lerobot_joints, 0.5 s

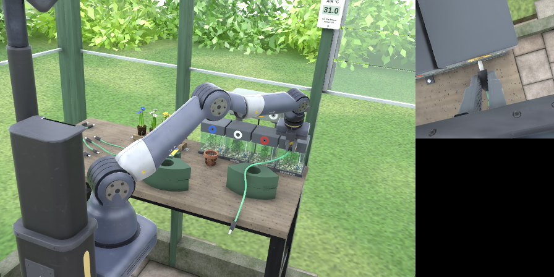R joints 40 61 29 13 74 -42, 630 -412 132, 35 0 -94, 0 -100 1, 12. Torso joints 417. Base. Camera -749 -562 746, 86 30 -41, 36 -93 7
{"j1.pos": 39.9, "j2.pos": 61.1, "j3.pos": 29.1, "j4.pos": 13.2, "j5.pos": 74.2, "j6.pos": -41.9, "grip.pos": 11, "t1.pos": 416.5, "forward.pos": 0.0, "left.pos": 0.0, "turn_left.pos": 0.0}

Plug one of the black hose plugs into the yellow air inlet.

{"j1.pos": 39.3, "j2.pos": 62.9, "j3.pos": 25.6, "j4.pos": 12.9, "j5.pos": 75.6, "j6.pos": -40.9, "grip.pos": 0, "t1.pos": 416.5, "forward.pos": 0.0, "left.pos": 0.2, "turn_left.pos": 0.0}
